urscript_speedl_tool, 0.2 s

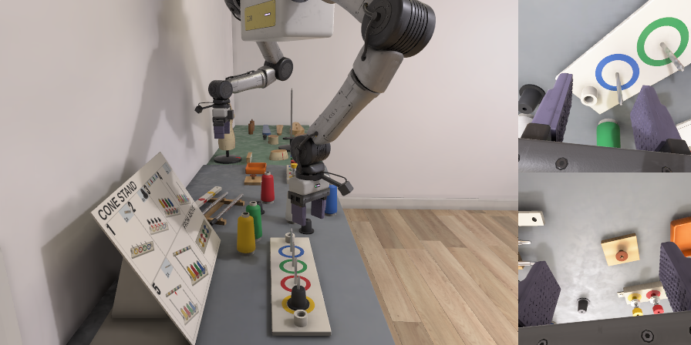R -152 286 1526, 0 100 0, 14 0 99, 94. L 120 380 892, 0 100 0, -78 0 -63, 56. Base. Camera 497, 0 29 96, 100 1 0

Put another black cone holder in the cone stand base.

speedl(in_tool([0.000, 0.000, 0.000, 0.00, 0.00, 0.00]), a=5) # right
rq_move(0) # right
speedl(in_tool([-0.156, -0.173, 0.035, 0.01, 0.01, 0.35]), a=5) # left
rq_move(102) # left
set_base([0.000, 0.000, 0.00])
